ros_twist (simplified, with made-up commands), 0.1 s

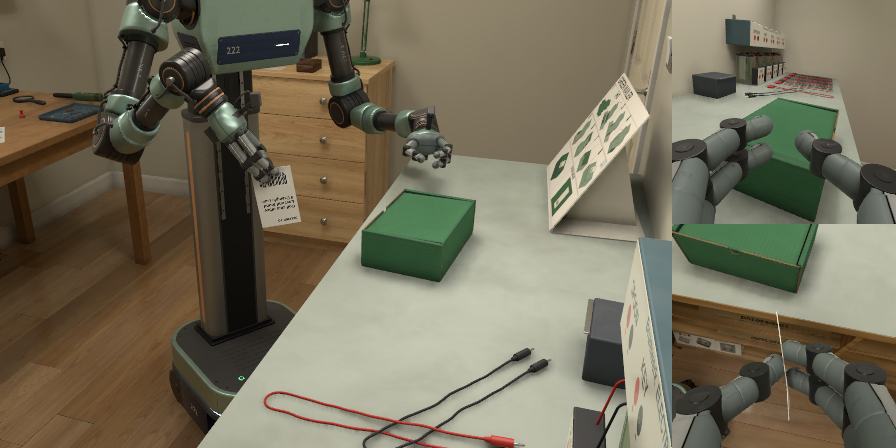R 547 -234 171, 47 44 -77, 75 -66 8, 0, tips 0 -7 145, 12 6 146, -12 8 147. L 581 147 132, 77 -64 -3, -64 -77 5, 16, tips 0 17 146, 12 -16 147, -12 -16 147. Base. Camera 1599 -842 601, -74 54 -41, 59 81 0

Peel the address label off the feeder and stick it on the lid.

right_twist: {linear: {x: 0.088, y: 0.112, z: 0.071}, angular: {x: -0.06, y: -0.57, z: 0.65}}
right_gripper: {position: 0.000}
right_thumb: {thumb_x: 0.000, thumb_y: 0.000, thumb_z: 0.000}
right_index: {index_x: 0.000, index_y: 0.000, index_z: 0.000}
right_middle: {middle_x: 0.000, middle_y: 0.000, middle_z: 0.000}
left_twist: {linear: {x: 0.084, y: -0.041, z: -0.010}, angular: {x: 0.30, y: 0.20, z: -0.29}}
left_gripper: {position: 0.006}
left_thumb: {thumb_x: 0.000, thumb_y: -0.012, thumb_z: 0.000}
left_index: {index_x: 0.000, index_y: 0.016, index_z: 0.000}
left_middle: {middle_x: 0.000, middle_y: 0.014, middle_z: 0.000}
cmd_vel: {linear: {x: 0.000, y: 0.000}, angular: {z: 0.00}}
